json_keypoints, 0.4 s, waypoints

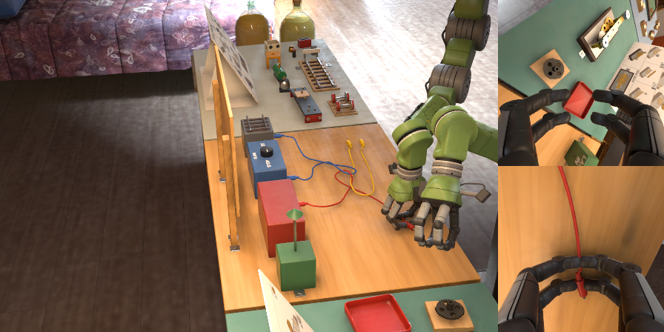R 357 165 -5, 0 0 -100, -98 -20 0, 0, tips 18 -5 128, 18 4 128, -18 10 128, -18 -12 129. L 409 462 155, 29 54 -79, 58 56 60, 28, tips 18 22 130, 18 -22 130, -18 -22 130, -18 22 131. Base. Camera 853 1419 970, -7 -85 -51, -99 12 -5
{"right": {"points": [356.7, 164.8, 115.5, 366.5, 166.8, -4.5, 346.9, 162.8, -4.5], "thumb": [18.4, -5.3, 128.4], "index": [18.4, 3.6, 128.3], "middle": [-18.4, 10.2, 128.4], "ring": [-18.4, -12.3, 128.6]}, "left": {"points": [373.6, 397.6, 249.5, 422.5, 475.8, 169.1, 394.9, 449.0, 140.5], "thumb": [18.5, 22.2, 130.3], "index": [18.4, -21.7, 130.1], "middle": [-18.4, -22.2, 130.1], "ring": [-18.4, 22.1, 130.6]}, "base": [0.0, 0.0, 0.000]}

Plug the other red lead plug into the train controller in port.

{"right": {"points": [360.2, 165.8, 123.0, 370.0, 167.9, 3.0, 350.4, 164.0, 3.0], "thumb": [18.9, 9.0, 118.6], "index": [18.4, -18.3, 111.1], "middle": [-18.4, -12.8, 112.5], "ring": [-18.4, 11.0, 112.1]}, "left": {"points": [373.6, 397.6, 249.4, 422.5, 475.7, 169.0, 394.9, 449.0, 140.4], "index": [18.4, -21.7, 130.2], "middle": [-18.4, -22.6, 130.1], "ring": [-18.4, 22.5, 130.0]}}
